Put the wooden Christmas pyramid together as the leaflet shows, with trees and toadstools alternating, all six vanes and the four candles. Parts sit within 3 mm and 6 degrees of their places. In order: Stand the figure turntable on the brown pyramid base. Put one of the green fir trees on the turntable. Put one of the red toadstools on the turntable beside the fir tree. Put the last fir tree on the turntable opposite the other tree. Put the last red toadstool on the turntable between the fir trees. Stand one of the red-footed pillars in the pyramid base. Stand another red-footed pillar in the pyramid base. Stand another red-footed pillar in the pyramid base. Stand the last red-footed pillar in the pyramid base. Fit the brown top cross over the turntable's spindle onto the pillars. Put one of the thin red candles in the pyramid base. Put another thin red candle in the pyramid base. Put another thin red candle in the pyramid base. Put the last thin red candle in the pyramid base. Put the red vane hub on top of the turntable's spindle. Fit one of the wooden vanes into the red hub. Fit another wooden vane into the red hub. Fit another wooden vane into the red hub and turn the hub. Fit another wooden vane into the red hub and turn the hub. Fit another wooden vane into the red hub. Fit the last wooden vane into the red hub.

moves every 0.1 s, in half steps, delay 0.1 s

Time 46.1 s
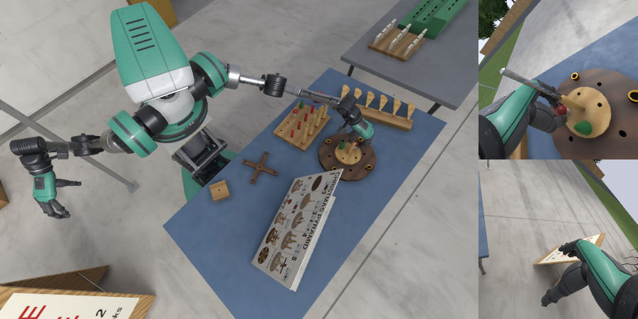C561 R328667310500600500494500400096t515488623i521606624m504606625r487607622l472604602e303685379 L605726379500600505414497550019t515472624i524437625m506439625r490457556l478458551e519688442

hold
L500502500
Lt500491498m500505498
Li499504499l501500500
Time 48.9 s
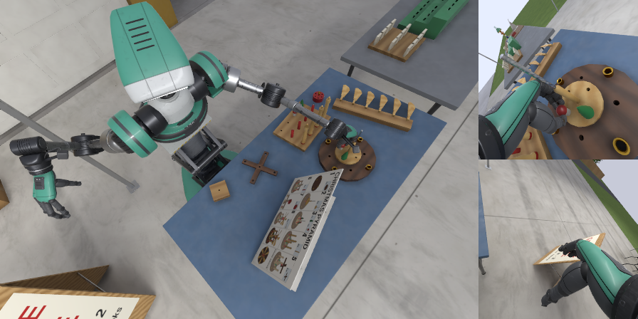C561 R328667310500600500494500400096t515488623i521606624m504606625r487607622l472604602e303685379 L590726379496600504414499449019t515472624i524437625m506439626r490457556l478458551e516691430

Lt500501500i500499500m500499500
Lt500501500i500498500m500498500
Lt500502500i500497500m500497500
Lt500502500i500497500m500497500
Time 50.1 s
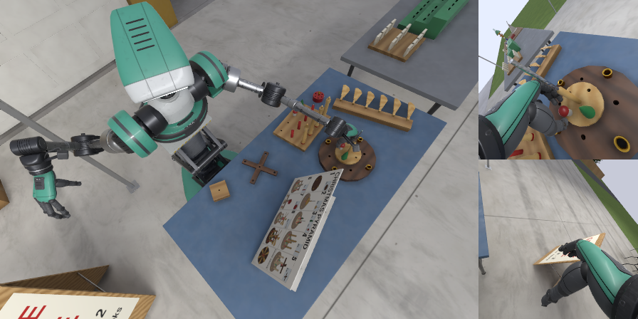C561 R328668310500600500494500400096t515488623i521606624m504606625r487607622l472604602e303685379 L590723379497600504413499451037t515479624i524427625m506427625r490459564l478460558e516691431

L470420555500520500500l500500501e513494581
L459428574498524499500r500500501
L455440587498526499500
L453448593499526502500l501501501
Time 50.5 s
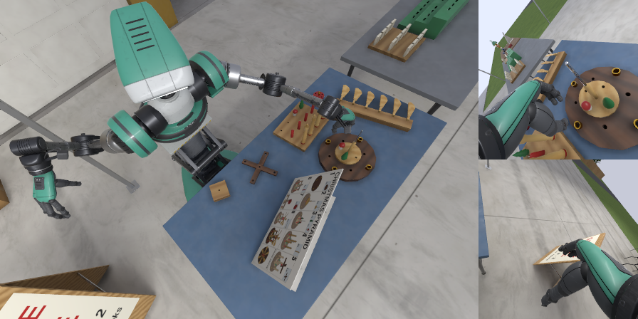C561 R328668310500600500494500400096t515488623i521606624m504606625r487607622l472604602e303685379 L584708391499600503407500463038t515479624i524427625m506427625r490459566l478460559e519690445

L452454595499528502500
L449460596499530502500
L455468587500526500500e469458624
L466480568499520502500e469446605
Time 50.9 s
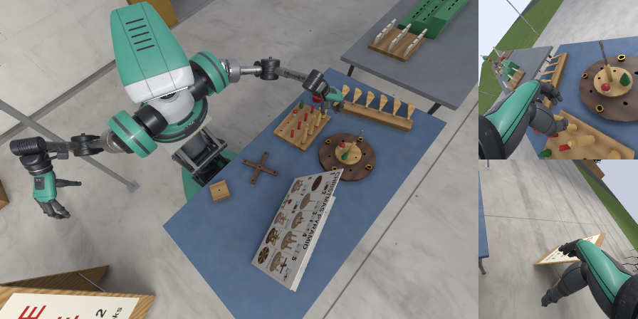C561 R328667310500600500494500400096t515488623i521606624m504606625r487607622l472604602e303685379 L574698411500600503401500484038t515480624i524427625m506427625r490459566l479461560e514685476

L474490552499516502500e469440587
L476494542499514502500e469456567
L477494540499514502500e468502545
L473506554499518502500e456576524
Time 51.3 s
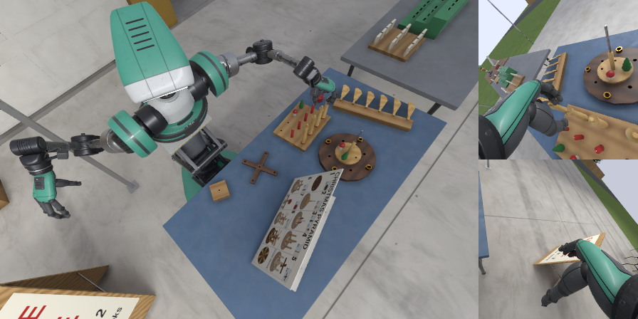C561 R328668310500600500494500400096t515488623i521606624m504606625r487607622l472604602e303685379 L569697420500600502400500494038t515480624i524427625m506427625r490459566l479461560e507678490

L468522574500522500500e435612523
L465540590500522500500e414616524
L464554592500522500500e404604522
L465566585500520500500e397590519
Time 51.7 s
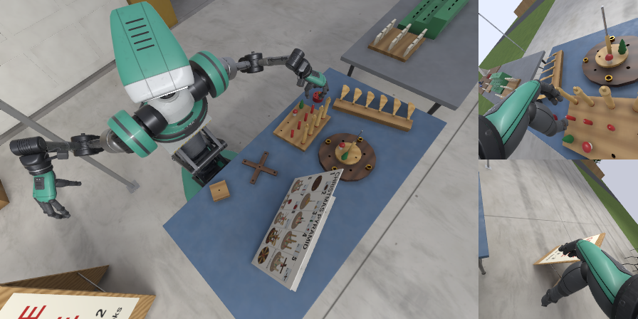C561 R328667310500600500494500400096t515488623i521606624m504606625r487607622l472604602e303685379 L563702434500600501400500508038t515480624i524427625m506427625r490459566l479461560e497695493

L467578577500518500500
L474580561500512500500
L482580544
L490560526
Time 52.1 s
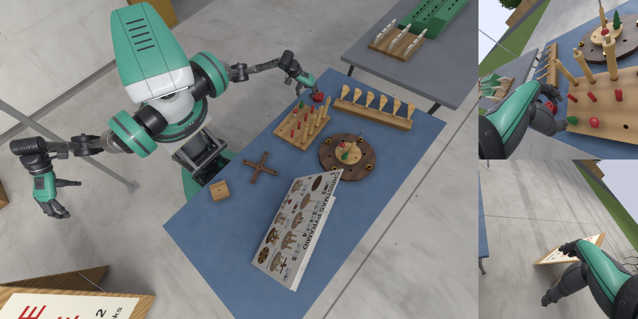C561 R328667310500600500494500400096t515488623i521606624m504606625r487607622l472604602e303685379 L556719449500600500402500519038t515480624i524427625m506427625r490459566l479461560e472713496

L495534511
L499512502
L500504500
hold
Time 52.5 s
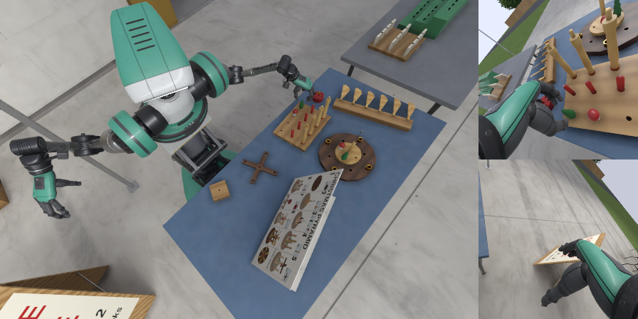C561 R328667310500600500494500400096t515488623i521606624m504606625r487607622l472604602e303685379 L556724451500600500402500519038t515480624i524427625m506427625r490459566l479461560e469714496

hold
L500500500
hold
L500500500
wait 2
L500514500t500497500i500504500m500503500
L500528500t500495500i500505500m500504500
L500540500i500505500m500504500
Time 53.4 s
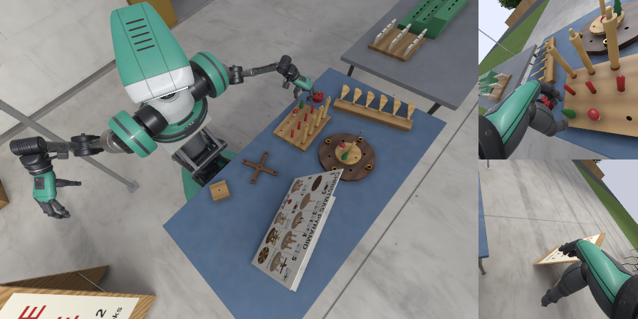C561 R328667310500600500494500400096t515488623i521606624m504606625r487607622l472604602e303685379 L556725451500600500402500519036t515479624i524428625m506427625r490459566l479461560e468715496

L500540500t500496500i500505500m500504500
L500540500t500496500i500505500m500504500
L500534500i500506500m500504500
L500522500t500496500i500506500m500504500
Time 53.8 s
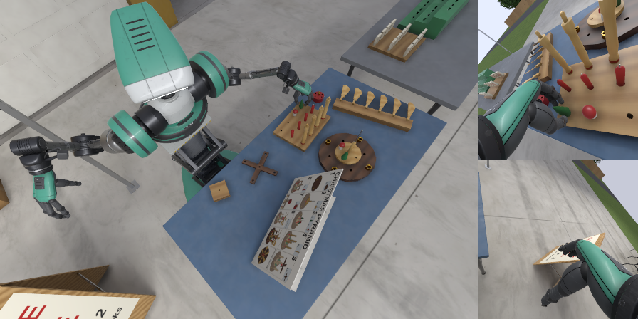C561 R328667310500600500494500400096t515488623i521606624m504606625r487607622l472604602e303685379 L556734451500600500402500519023t515473624i524435626m506434625r490459566l479461560e464717495

Lt500496500i500506500m500504500
Lt500501500i500501500m500505500
Lm500505500
Lt500497500i499504499m500500499
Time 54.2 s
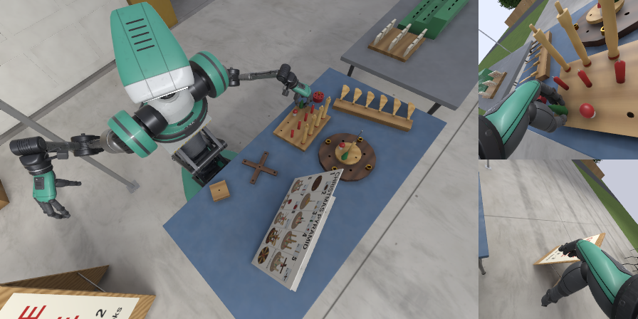C561 R328668310500600500494500400096t515488623i521606624m504606625r487607622l472604602e303685379 L556735451500600500402500519018t515472624i524439626m506438625r490459566l479461560e463717495

Lt501492499i499506499m500501499r500500499l500500499
Lt501487497i499507498m500503498r500500497l500500497
Lt501489497
Li499508498m500504499r500500497l501500497
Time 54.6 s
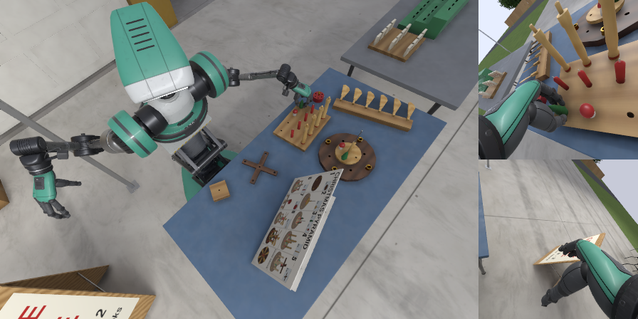C561 R328668310500600500494500400096t515488623i521606624m504606625r487607622l472604602e303685379 L556735451500600500402500519016t515470625i524440626m506438625r490459565l479461558e463717495

Lt501490497r500500497
Ll501499498
L500502500t501489497r500500497l500500498
Lt501488497i498508497m500504498l500500498
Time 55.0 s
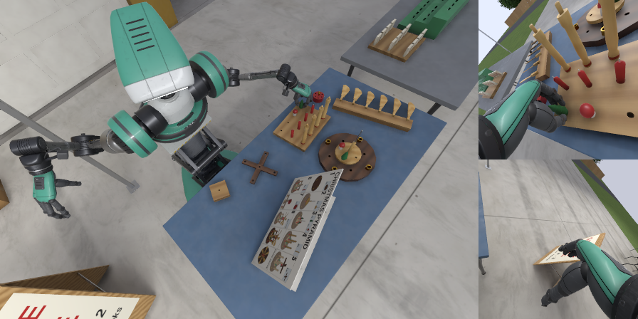C561 R328668310500600500494500400096t515488623i521606624m504606625r487607622l472604602e303685379 L556735451500600500402500519015t515470624i525441626m506439625r491460560l479460554e463717495

Lr499500497l500500498
Ll500499498
Lr500499498
hold
L502494501t502487497r500499499l500499499
L502480501
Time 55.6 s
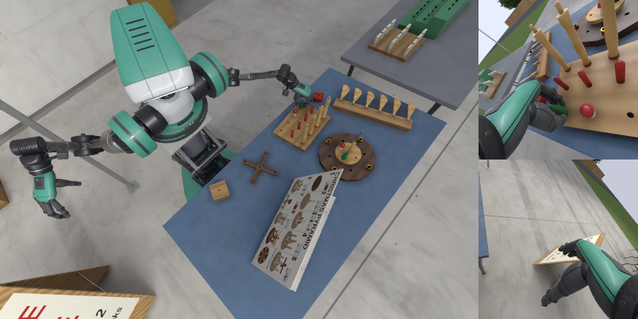C561 R328668310500600500494500400096t515488623i521606624m504606625r487607622l472604602e303685379 L556735451500600500402500519014t515470624i525441626m506439625r490459557l479459551e464717495

L515464496500502500500
L539452492500504500500t502490497i498506498r500499499
L567446484500506500500
L586446480500508500500r500498499
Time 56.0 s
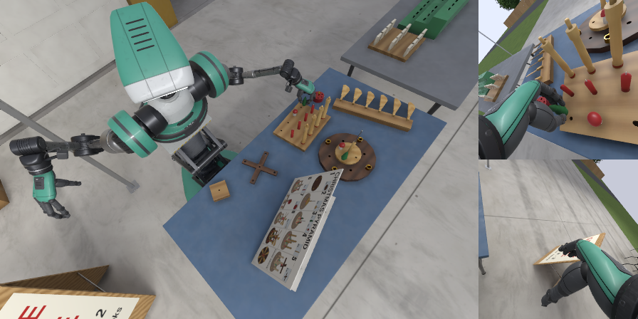C561 R328668310500600500494500400096t515488623i521606624m504606625r487607622l472604602e303685379 L561728450500600500402500520014t515469624i524441626m506439625r490458556l478459551e469715495

L596452474500510500500t502489497i499507498e601444491
L601458467500510500500t502488497
L600466460499510497500
L600476451499512497500
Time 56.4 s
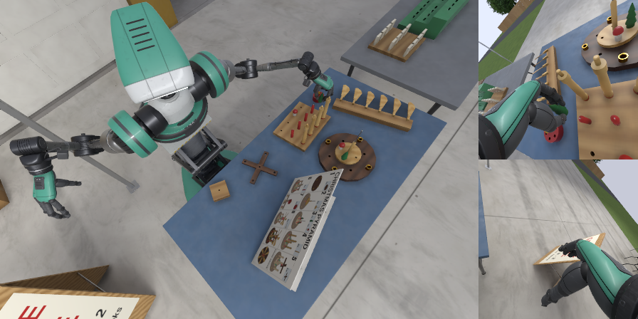C561 R328667310500600500494500400096t515488623i521606624m504606625r487607622l472604602e303685379 L580719444498600501404498527014t515469624i525441626m506439625r490457556l478459551e489705493

L593486442499512497500
L581494434499510497500
L566500423499510497500
L550504406499510497500
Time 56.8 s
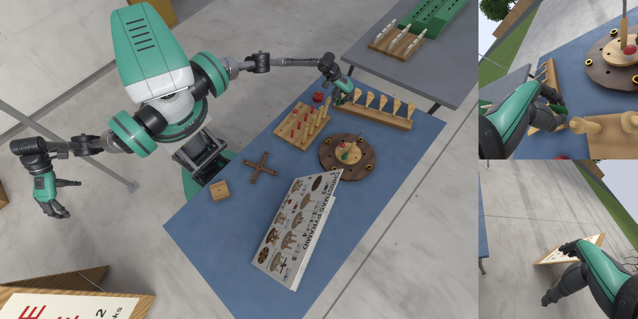C561 R328667310500600500494500400096t515488623i521606624m504606625r487607622l472604602e303685379 L597717432498600501406498534014t515469624i525441626m506439625r490457556l478459551e505691486

L534504392497512497500
L520506384499512497500
L510506382499512497500
L503508378499512497500
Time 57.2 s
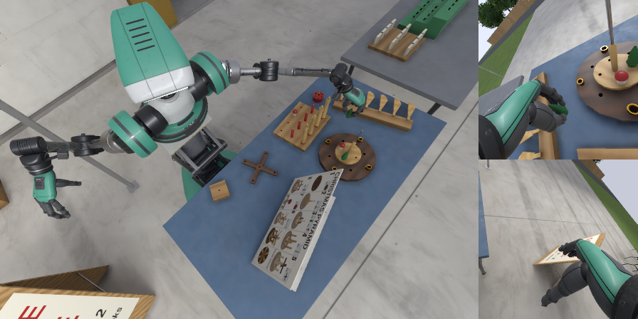C561 R328667310500600500494500400096t515488623i521606624m504606625r487607622l472604602e303685379 L604718412499600501409498541014t515469624i525441626m506439625r490457556l478459551e514691470

L501510379499512497500
L499516383498510499500
L498520394498510499500
L498528418
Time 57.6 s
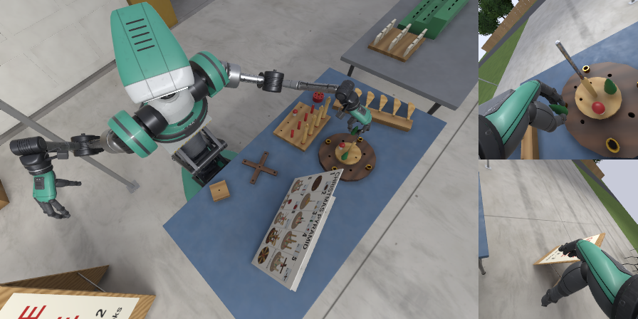C561 R328668310500600500494500400096t515488623i521606624m504606625r487607622l472604602e303685379 L604721386499600500413499548014t515469624i525441626m506439625r490457556l478459551e518692448

L498528446501504498500i498508498
L499520473t502490497m500504499
L500510487t502492498i498506498m500503500
L500502496498502499500
